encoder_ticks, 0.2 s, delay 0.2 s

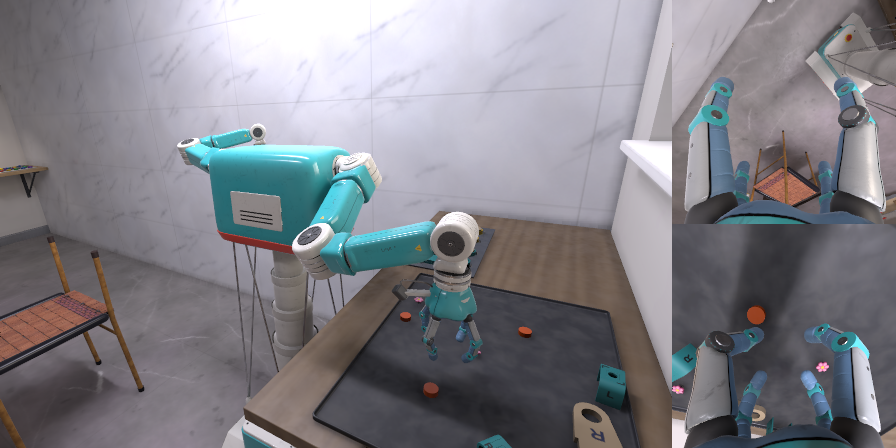R joints -67 13 91 96 69 -109 -64, -298 -601 79, 0 0 -100, 91 -40 0, 62, tips 0 -38 123, 38 0 123, 0 38 123, -38 0 123. L joints 47 89 -25 126 -77 101 -39, 340 377 188, 0 0 -100, 0 -100 0, 126, tips 0 73 123, 73 0 123, 0 -73 123, -73 0 123. Torso joints 407. Base. Camera -852 -707 509, 81 48 -33, 50 -87 -5
1291,2200,3081,3138,2838,811,1323,62,0,-38,123,38,0,123,0,38,123,-38,0,123,2577,3063,1762,3480,1176,3198,1604,126,0,73,123,73,0,123,0,-73,123,-73,0,123,407,0,0,2048

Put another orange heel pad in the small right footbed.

1289,2178,3102,3057,2804,835,1231,62,0,-38,123,38,0,123,0,38,123,-39,0,123,2578,3063,1762,3480,1176,3199,1604,126,0,73,123,73,0,123,0,-73,123,-73,0,123,406,0,0,2048
